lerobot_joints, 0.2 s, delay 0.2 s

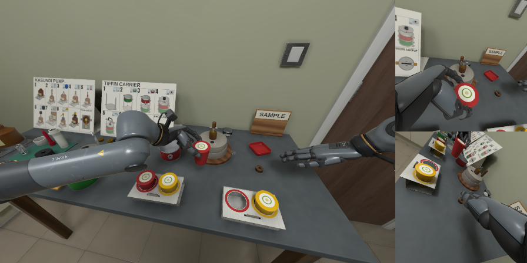R joints -15 66 38 101 -83 94 132, 393 -436 92, -5 -5 -100, 69 72 -7, 28, tips 58 103 74, 33 143 96, 6 153 101, -22 141 101. L joints 66 68 -56 135 64 -49 103, 489 -43 160, -16 -70 -69, -99 12 11, 36, tips 16 -10 124, 27 -80 125, 6 -45 64, -14 -42 57. Torso joints 545. Base. Camera 138 -8 463, 83 -8 -56, -9 -100 0
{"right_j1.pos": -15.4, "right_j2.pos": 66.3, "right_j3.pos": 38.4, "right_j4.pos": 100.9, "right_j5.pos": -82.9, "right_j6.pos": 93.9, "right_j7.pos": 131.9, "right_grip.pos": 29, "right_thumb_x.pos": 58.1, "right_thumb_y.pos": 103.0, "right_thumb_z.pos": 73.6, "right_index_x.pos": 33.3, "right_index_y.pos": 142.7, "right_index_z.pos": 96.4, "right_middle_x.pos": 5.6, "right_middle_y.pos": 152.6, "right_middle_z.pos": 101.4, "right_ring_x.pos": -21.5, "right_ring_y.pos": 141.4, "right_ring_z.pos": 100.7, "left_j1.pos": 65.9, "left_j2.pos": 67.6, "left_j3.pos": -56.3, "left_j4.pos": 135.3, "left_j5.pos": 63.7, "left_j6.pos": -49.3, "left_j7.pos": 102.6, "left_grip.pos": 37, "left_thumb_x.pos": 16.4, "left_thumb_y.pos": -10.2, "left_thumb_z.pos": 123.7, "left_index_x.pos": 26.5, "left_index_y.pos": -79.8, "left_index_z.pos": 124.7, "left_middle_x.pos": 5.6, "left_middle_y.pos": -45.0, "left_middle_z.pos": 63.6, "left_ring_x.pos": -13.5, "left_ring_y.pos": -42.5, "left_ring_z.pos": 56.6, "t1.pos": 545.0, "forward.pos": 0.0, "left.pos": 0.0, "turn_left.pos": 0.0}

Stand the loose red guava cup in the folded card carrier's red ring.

{"right_j1.pos": -15.5, "right_j2.pos": 66.2, "right_j3.pos": 38.3, "right_j4.pos": 100.9, "right_j5.pos": -83.0, "right_j6.pos": 93.8, "right_j7.pos": 131.8, "right_grip.pos": 30, "right_thumb_x.pos": 58.2, "right_thumb_y.pos": 103.0, "right_thumb_z.pos": 73.6, "right_index_x.pos": 33.4, "right_index_y.pos": 142.6, "right_index_z.pos": 96.5, "right_middle_x.pos": 5.6, "right_middle_y.pos": 152.7, "right_middle_z.pos": 101.2, "right_ring_x.pos": -21.4, "right_ring_y.pos": 143.9, "right_ring_z.pos": 97.4, "left_j1.pos": 69.3, "left_j2.pos": 59.3, "left_j3.pos": -58.4, "left_j4.pos": 138.9, "left_j5.pos": 65.6, "left_j6.pos": -49.8, "left_j7.pos": 99.1, "left_grip.pos": 22, "left_thumb_x.pos": 18.5, "left_thumb_y.pos": -22.9, "left_thumb_z.pos": 123.4, "left_index_x.pos": 25.5, "left_index_y.pos": -67.8, "left_index_z.pos": 123.0, "left_middle_x.pos": 5.6, "left_middle_y.pos": -45.0, "left_middle_z.pos": 63.6, "left_ring_x.pos": -13.4, "left_ring_y.pos": -42.5, "left_ring_z.pos": 56.5, "t1.pos": 546.2, "forward.pos": -0.2, "left.pos": 0.0, "turn_left.pos": 0.0}
